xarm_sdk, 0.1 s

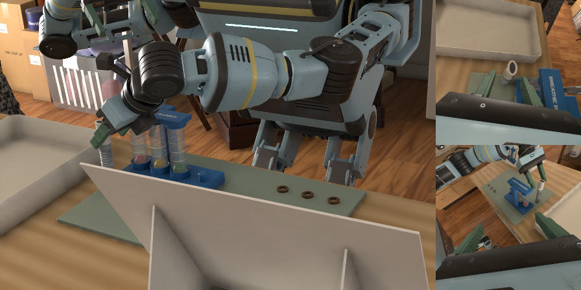R 363 -213 258, 40 69 -60, 85 -52 -2, 110. L 614 -94 132, -13 -69 -71, -98 18 0, 53. Camera 1549 677 657, -78 -46 -42, -48 88 -6
right.set_servo_cartesian([362.9, -212.8, 258.1, -177.9, -52.9, 56.9])
right.set_gripper_position(850)
left.set_servo_cartesian([614.3, -94.1, 131.9, 179.9, -44.8, -100.1])
left.set_gripper_position(408)

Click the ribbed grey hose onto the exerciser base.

right.set_servo_cartesian([362.9, -212.8, 258.2, -177.9, -53.0, 56.9])
left.set_servo_cartesian([612.1, -108.5, 117.9, 180.0, -44.9, -100.1])
